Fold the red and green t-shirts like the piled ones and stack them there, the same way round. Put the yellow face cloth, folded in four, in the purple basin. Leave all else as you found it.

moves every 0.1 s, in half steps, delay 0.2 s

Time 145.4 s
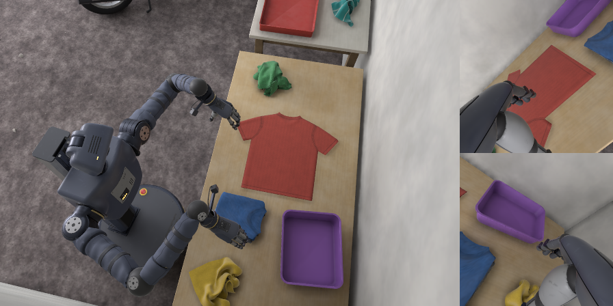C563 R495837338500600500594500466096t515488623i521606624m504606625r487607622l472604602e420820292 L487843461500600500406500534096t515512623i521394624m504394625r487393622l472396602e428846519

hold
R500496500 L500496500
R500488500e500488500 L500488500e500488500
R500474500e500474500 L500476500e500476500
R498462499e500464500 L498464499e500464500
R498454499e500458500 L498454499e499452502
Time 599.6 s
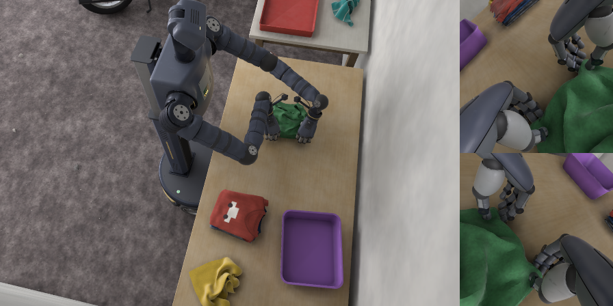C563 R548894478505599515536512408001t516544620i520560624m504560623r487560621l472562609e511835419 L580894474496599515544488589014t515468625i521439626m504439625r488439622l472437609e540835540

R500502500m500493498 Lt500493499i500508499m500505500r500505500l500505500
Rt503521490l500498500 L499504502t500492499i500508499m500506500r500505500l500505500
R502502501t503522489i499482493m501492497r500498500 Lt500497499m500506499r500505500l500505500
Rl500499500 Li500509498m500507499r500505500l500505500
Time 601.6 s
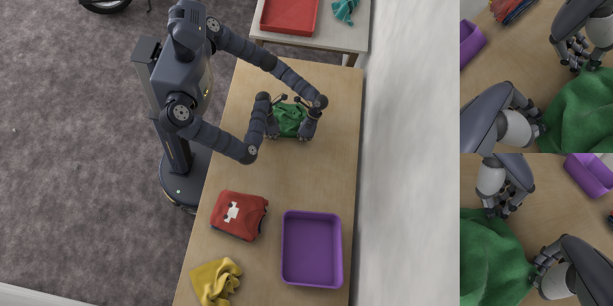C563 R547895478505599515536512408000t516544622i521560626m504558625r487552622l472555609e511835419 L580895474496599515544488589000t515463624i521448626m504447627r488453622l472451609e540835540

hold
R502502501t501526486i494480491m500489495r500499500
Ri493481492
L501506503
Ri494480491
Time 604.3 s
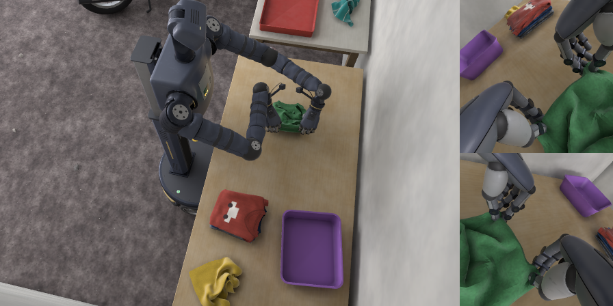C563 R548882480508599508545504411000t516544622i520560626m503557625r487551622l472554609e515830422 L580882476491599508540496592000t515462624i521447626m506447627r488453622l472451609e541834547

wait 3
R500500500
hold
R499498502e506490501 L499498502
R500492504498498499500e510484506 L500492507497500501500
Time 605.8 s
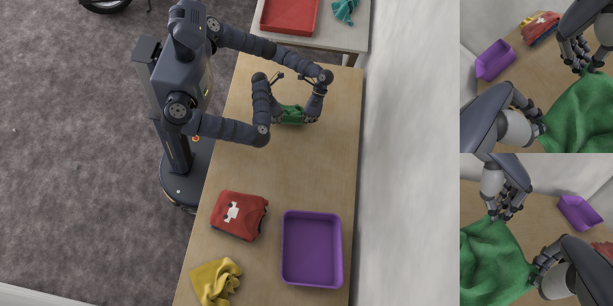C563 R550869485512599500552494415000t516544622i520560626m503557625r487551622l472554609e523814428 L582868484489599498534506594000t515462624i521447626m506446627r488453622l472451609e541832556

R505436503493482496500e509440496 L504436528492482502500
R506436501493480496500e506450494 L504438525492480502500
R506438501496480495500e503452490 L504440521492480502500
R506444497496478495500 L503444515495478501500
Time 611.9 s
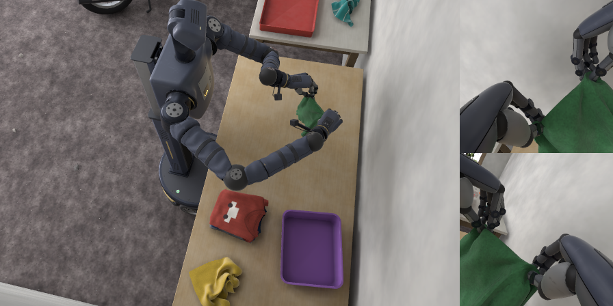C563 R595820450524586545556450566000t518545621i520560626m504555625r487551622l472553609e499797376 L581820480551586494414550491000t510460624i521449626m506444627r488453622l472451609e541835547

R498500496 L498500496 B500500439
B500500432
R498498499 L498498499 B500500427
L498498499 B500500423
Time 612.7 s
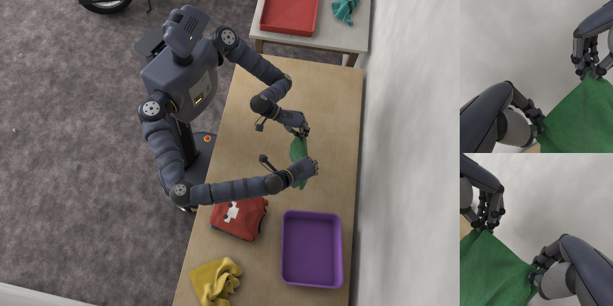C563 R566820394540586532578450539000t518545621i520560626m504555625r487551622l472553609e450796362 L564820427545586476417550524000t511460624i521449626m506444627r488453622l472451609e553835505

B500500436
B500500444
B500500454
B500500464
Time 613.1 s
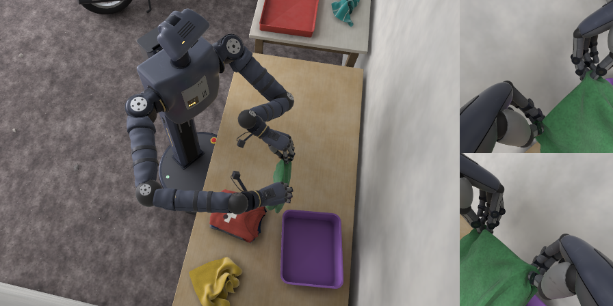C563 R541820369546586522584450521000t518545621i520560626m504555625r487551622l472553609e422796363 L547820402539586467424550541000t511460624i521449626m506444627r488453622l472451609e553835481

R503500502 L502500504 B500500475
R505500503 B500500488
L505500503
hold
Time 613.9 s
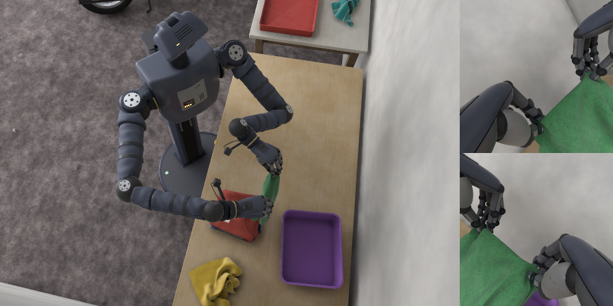C563 R526820359548586517586450511000t517545621i520560626m504555625r487551622l472553609e407796366 L536820390534586462429550550000t512460624i521449626m506444627r488453622l472451609e551835468

hold
hold
hold
hold
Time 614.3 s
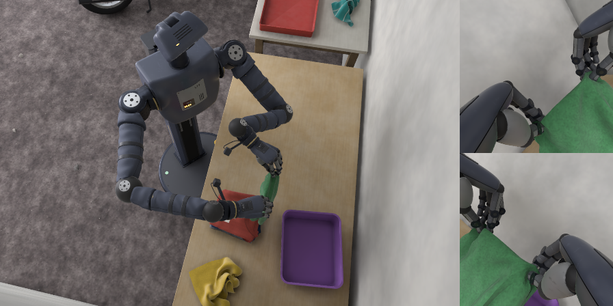C563 R526820359548586517586450511000t517545621i520560626m504555625r487551622l472553609e407796366 L536820390534586462429550550000t512460624i521449626m506444627r488453622l472451609e551835468

hold
hold
hold
hold
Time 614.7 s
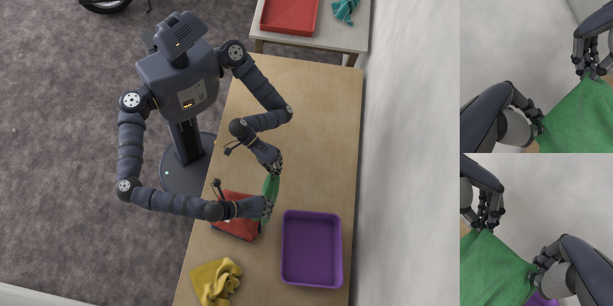C563 R526820359548586517586450511000t517545621i520560626m504555625r487551622l472553609e407796366 L536820390534586462429550550000t512460624i521449626m506444627r488453622l472451609e551835468

hold
hold
hold
hold
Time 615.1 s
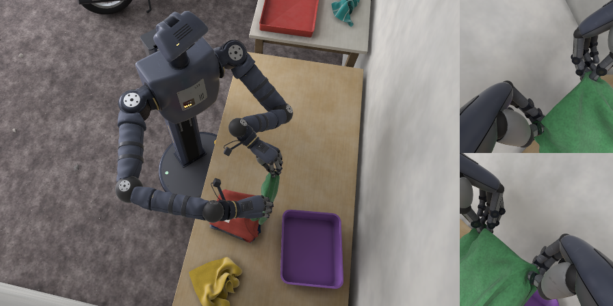C563 R526820359548586517586450511000t518545621i520560626m504555625r487551622l472553609e407796366 L536820390534586462429550550000t512460624i521449626m506444627r488453622l472451609e551835468

hold
hold
hold
hold
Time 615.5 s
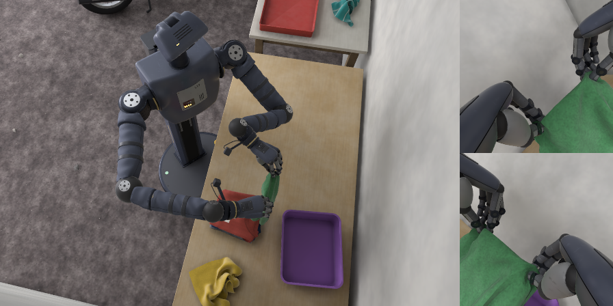C563 R526820359548586517586450511000t517545621i520560626m504555625r487551622l472553609e407796366 L536820390534586462429550550000t512460624i521449626m506444627r488453622l472451609e551835468

hold
hold
hold
hold
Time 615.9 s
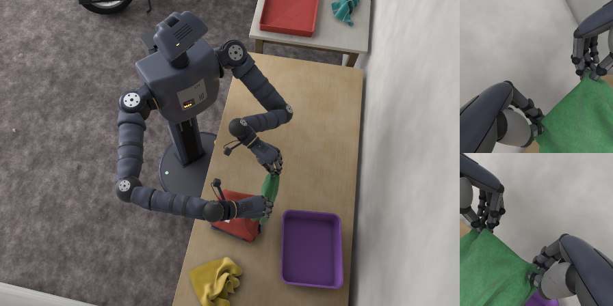C563 R526820359548586517586450511000t518545621i520560626m504555625r487551622l472553609e407796366 L536820390534586462429550550000t512460624i521449626m506444627r488453622l472451609e551835468

hold
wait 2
R504502493 L504502493
R506504485 L506504485
R510510476501500498500 L509510477
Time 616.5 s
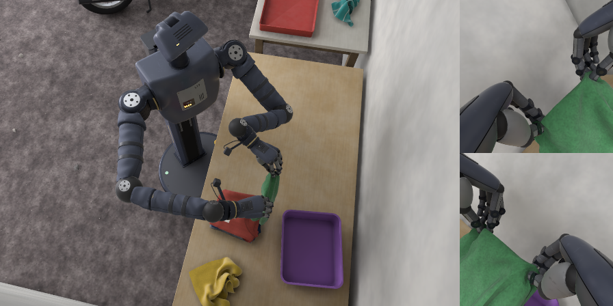C563 R526820359548586517586450511000t517545621i520560626m504555625r487551622l472553609e407796366 L536820390534586462429550550000t512460624i521449626m506444627r488453622l472451609e551835468

R511516469 L510516471499498497500
R508522467499498497500 L509522468
R505526468 L507528469
R500538472501500498500 L501536475498500499500
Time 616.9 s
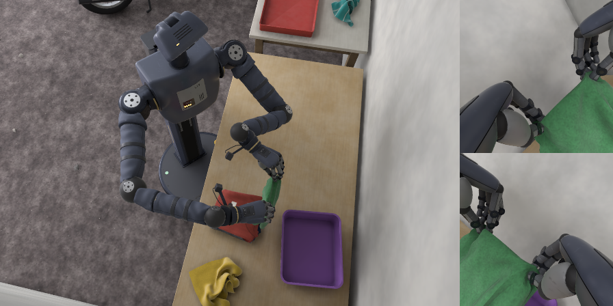C563 R528822354548586517586450511000t518545621i520560626m504555625r487551622l472553609e410799367 L538822386535586463430551550000t512460624i521449626m506444627r488453622l472451609e550835467

R496544479 L495542481498500496500
R492538486499502497500 L491540488
R487530495500500496500 L487530495497502498500e496510507
R469520505500500496500e466512499 L471520506
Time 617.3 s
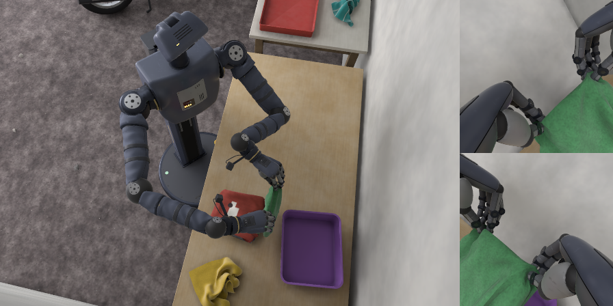C563 R528829348549585518585448512000t518545621i520560626m504555625r487551622l472553609e414805368 L538828380536585462430552549000t512460624i521449626m506444627r488453622l472451609e548838468

R455510513 L457510514499500497500
R449508516499500497500 L449508516499500497500
R450510514 L450510514
R453512512501500498500 L454514515498500499500
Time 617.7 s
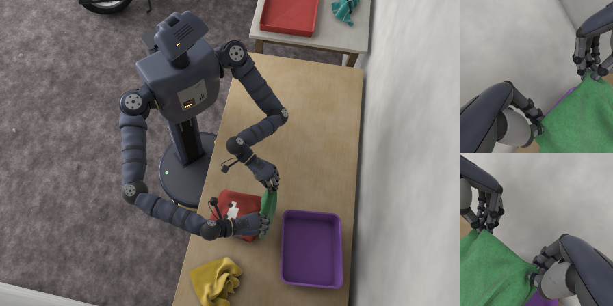C563 R524835348552584518584446512000t518545621i520560626m504555625r487551622l472553609e407808368 L534835380537584461431554549000t512460624i521449626m506444627r488453622l472451609e546840468

R458514512501500498500 L457516514
R460518513501500498500 L460516513499500497500
R458518512502500497500 L458518512499500497500
R459522511 L458522512499500497500e482510494
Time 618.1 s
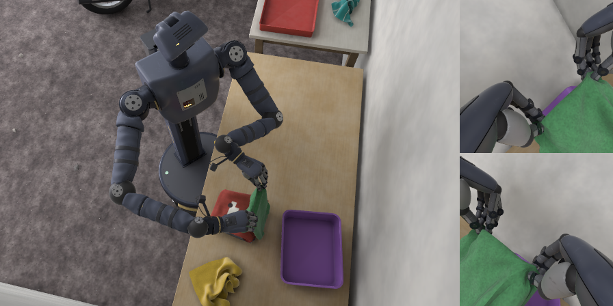C563 R512837351553583517583445511000t518545621i520560626m504555625r487551622l472553609e395811369 L522837383539583460432555548000t512460624i521449626m506444627r488453622l472451609e540843466

R461526512501500498500 L461526512498500496500
R463528511500500496500 L463528511
R463528511e464514514 L465528512498500499500
R463530511501498498500e467512513 L465528512498500499500e470524508
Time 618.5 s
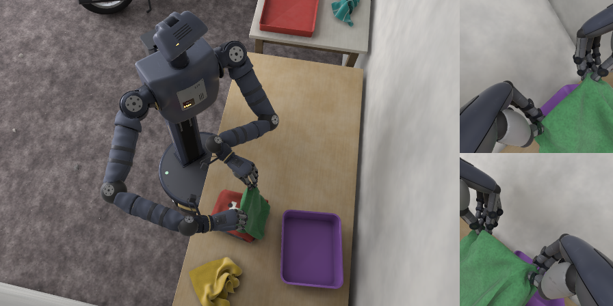C563 R505841354555582518582443511000t518545621i520560626m504555625r487551622l472553609e386815372 L514841386541582459433557548000t512460624i521449626m506444627r488453622l472451609e536846466

R463530511502498497500e469514514 L463530511499500497500e461534514
R466532510 L465532512499500497500e456538520
R466532510499500497500 L466532510e454536524
R468532511 L468534511498500499500e454534526
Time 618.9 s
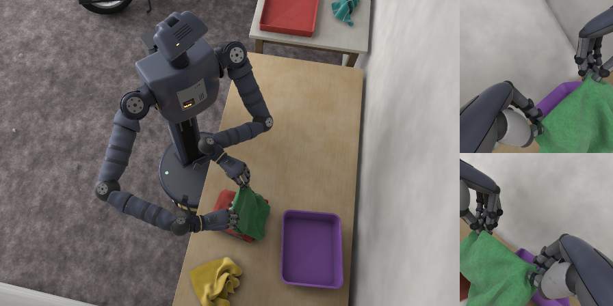C563 R497848356557580518580441511000t518545621i520560626m504555625r487551622l472553609e378818375 L507848388542580458434559547000t512460624i521449626m506444627r488453622l472451609e530851467

R467532509501500498500 L469534510498500496500e456532527
R472530509501500498500 L472530509e456530527
R475528506501500498500e483520518 L474526508e460526525
R483522506e488522516 L483520506e474516517
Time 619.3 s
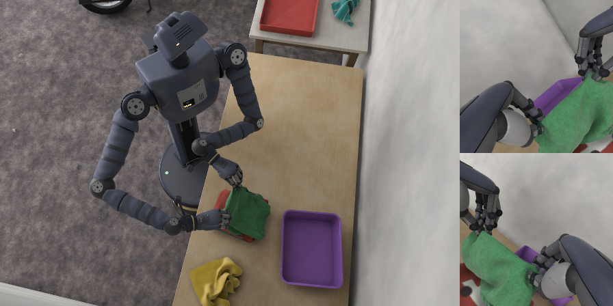C563 R489856359558579518579439511000t518545621i520560626m504555625r487551622l472553609e372821379 L499856391543579457435561546000t512460624i521449626m506444627r488453622l472451609e520859473

R488514505e493516512 L488514505498500499500
R495506501
L499502502
hold
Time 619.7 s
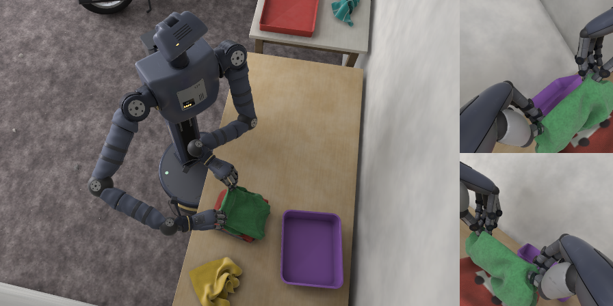C563 R484860360559579519578439511000t518545621i520560626m504555625r487551622l472553609e369825382 L494860392544578456436562545000t512460624i521449626m506444627r488453622l472451609e514863477

hold
R497504501 L497504501
R494508503 L492508502
R489512503501500498500 L488514505
R485516505499500497500 L485518505e480510514
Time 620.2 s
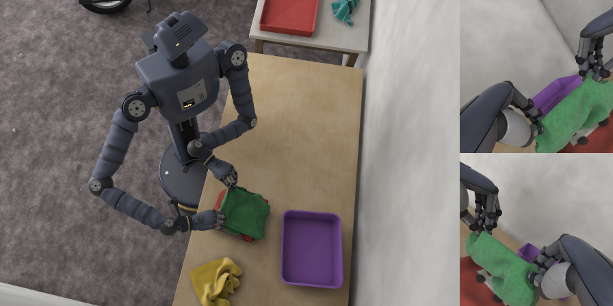C563 R484861360559579519578439511000t518545621i520560626m504555625r487551622l472553609e369825382 L494861392544578456436562545000t512460624i521449626m506444627r488453622l472451609e514863477

R481522505 L481522505
R480526507501500498500 L478524506
R481526505501500498500e491524520 L478526506499500497500e496500495
R481526505 L481528505e506494485
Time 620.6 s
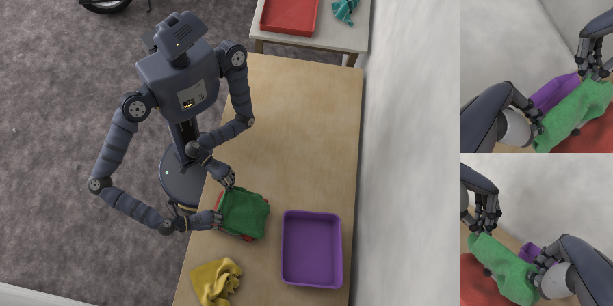C563 R481865361560578519578438511000t518545621i520560626m504555625r487551622l472553609e367827384 L491865393544578456436562545000t512460624i521449626m506444627r488453622l472451609e510864479

R479528504501500498500 L481528505e507492483
R479528504 L480526507498500499500e498496492
R481524505499500497500e493522519 L481522505
R484520504e495524520 L484522504
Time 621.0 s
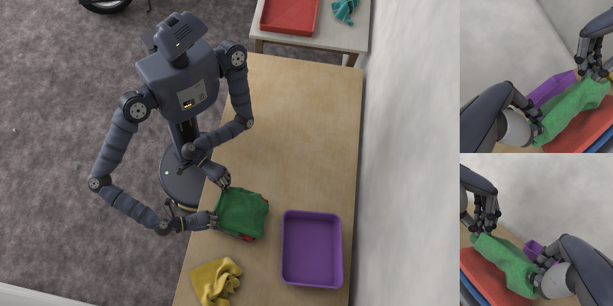C563 R477870362561577519577437510000t518545621i520561626m504555625r487551622l472553609e365831388 L486871394545577456436563545000t512460624i521449626m506444627r488453622l472451609e510864478

R488516505 L488516505
R494512503 L494512503501500498500
R497506501501500498500 L496506502
hold
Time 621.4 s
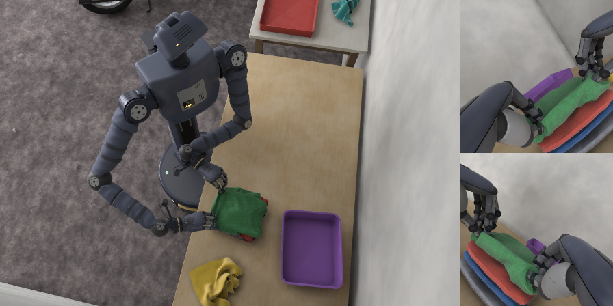C563 R473875363562576519576436511000t518545621i520561626m504555625r487551622l472553609e363834392 L483875395546577455437564544000t512460624i521449626m506444627r488453622l472451609e508864478

hold
L500500500
hold
hold
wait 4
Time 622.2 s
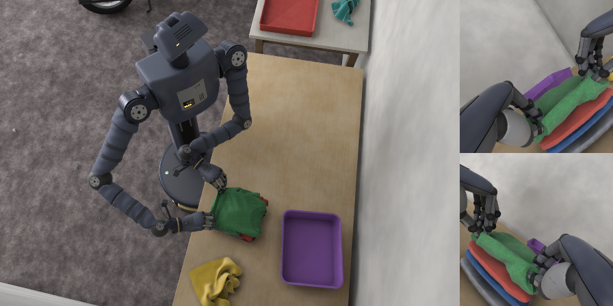C563 R473876363562576519576435510000t518545621i520561626m504555625r487551622l472553609e364835392 L482876395546577455437564544000t512460624i521449626m506444627r488453622l472451609e507864478

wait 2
Rt502524487i500478491l500501500 Lt507467484r500499500
Rt500514493i500485494m501497498r500505500l499505500 Lt506478490i499512494m499508495r499494500l499495501
R497500501t498494501i501498498m500506500r500508500l500508500 L499500502497500501500t504498498i500496499m498496498r500488500l499488501
Rt497482503i500506499m500511500r500512500l499513500 Lt503511500i500486500m498490498r500483501l500481501
R499500502499500502500t497480503i501507500m500511501r501508500l500512500 Lt503515501i499483500m499490498r501489500l501487499
Rt498483502i500508501r500509500 L498500499t502515501i499487499r500491500
R500500500t500494500i500503500l501504500 Lt500506501i499496500m500497500l501497499
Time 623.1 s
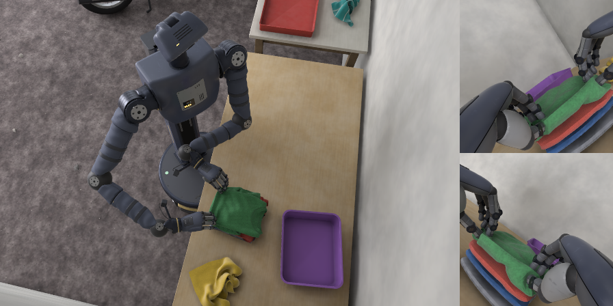C563 R472876363562576519576435510013t516535623i521563625m504563625r487561621l472563609e363835392 L482876395546576454437564544010t514464623i521440626m504438625r487439622l471436611e507865478

Rm500501500 Li500501500
R497498501t500502500m500499500 Lt500499500m500501500
Rm500499500 L499498502
Lt500499500
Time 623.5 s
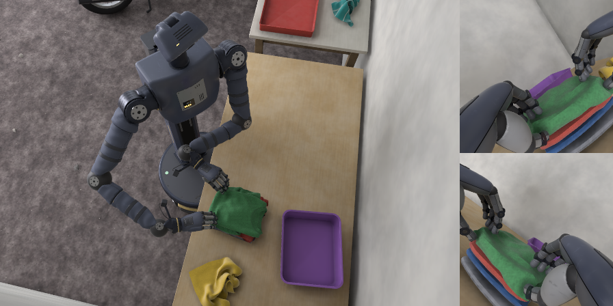C563 R472876363562576519576436511028t515525624i521568625m504568626r487568621l472569609e363835392 L482876395546576454437564544026t515474624i521433626m504433625r487433622l473431609e507865478

hold
hold
R495492501501500503500 L499490502502502501500
R489482503 L495480504504504505500
R486474504500498504500 L496472507507506509500
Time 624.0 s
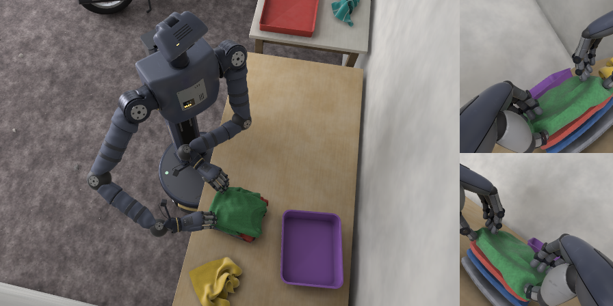C563 R472876363562576519576436511026t515526624i521568625m504567626r487568621l473569609e363835392 L482876395546576454437564544024t515473624i521433626m504434625r487433622l473431609e507865478

R486472504499498506500 L497468510508508510500
R491472499499500506500 L505468512510512511500e512502514
R498474496499500506500 L512472512512516512500e514508527
R499478495498500508500 L519476511512520512500e525506529
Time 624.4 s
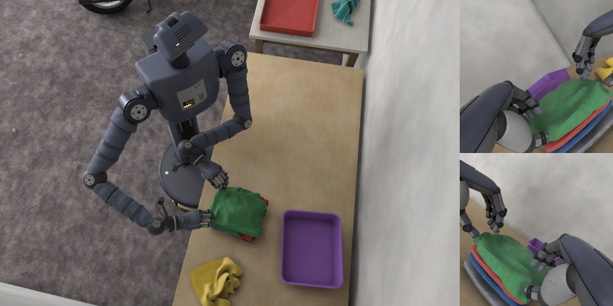C563 R469871364559579519578439511026t515526624i521568625m504567626r487568621l473569609e359830391 L481870397540581456436559550024t515473624i521433626m504434625r487433622l473431609e508864478

R500480493499502506500 L522478513513522510500e539500521
R499482490499502506500 L527480513511524509500
R499484490497500505500 L530482513511526509500
R497486489497500505500 L531484514512528507500
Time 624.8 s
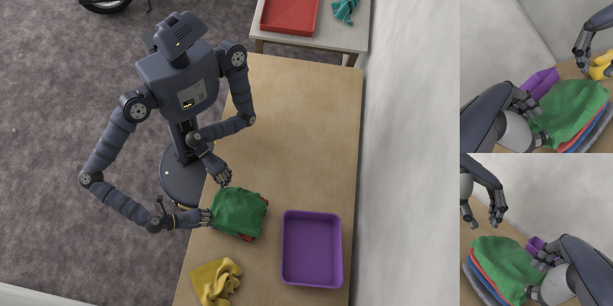C563 R468866363555582518581443511026t515526624i521568625m504567626r487568621l473569609e358825390 L484865400527587459440548564024t515473624i521433626m504434625r487433622l473431609e514865483

R497486489497500505500 L533486515513528505500
R497488489499502506500 L533488515511530504500
R497488489499502506500 L533490515510530503500
R498488487497500505500 L533494515511528502500
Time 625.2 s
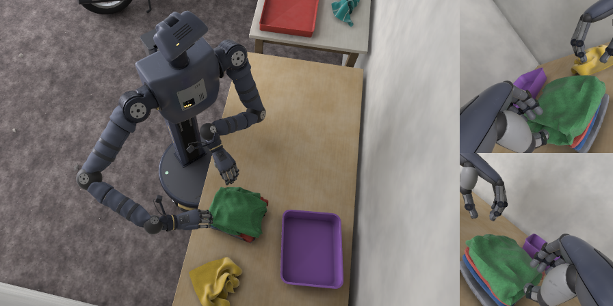C563 R468863360552584516584446512026t515526624i521568625m504567626r487568621l473569609e358822388 L490862403514592464452538579024t515473624i521433626m504434625r487433622l473431609e526863488

R500486488497500505500 L533498515511528502500
R500488488497502505500 L533500515509528501500e565468531
R500488488497502505500 L533500515507528500500e564464533
R503490488497502505500 L533502515507526500500e559462537
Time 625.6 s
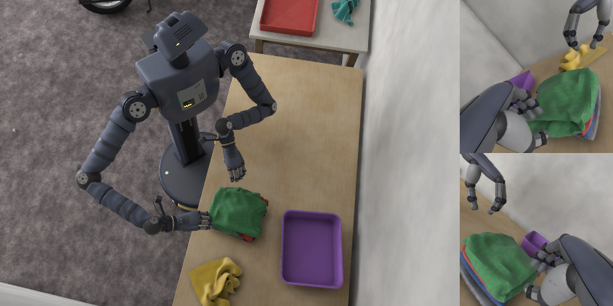C563 R467861357548587514586450512026t515526624i521568625m504567626r487568621l473569609e358820386 L497861406505595469470531590024t515473624i521433626m504434625r487433622l473431609e539858494

R504490486495502504500 L534502518507526500500
R505490487495502504500 L534506518505528499500
R506490485497502505500 L535508516505530499500
R509492484497500505500 L538510515505530499500
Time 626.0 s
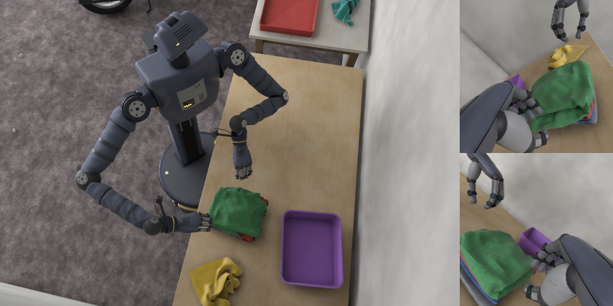C563 R467859355545589511588454512026t515526624i521568625m504567626r487568621l473569609e359818385 L504861409500597474490526596024t515473624i521433626m504434625r487433622l473431609e552850502

R509490484495500504500 L539510516504528498500
R508492486495502504500 L535512516504524498500
R507494488496502502500 L531510514503522499500
R505496491496502502500 L523508511501518498500
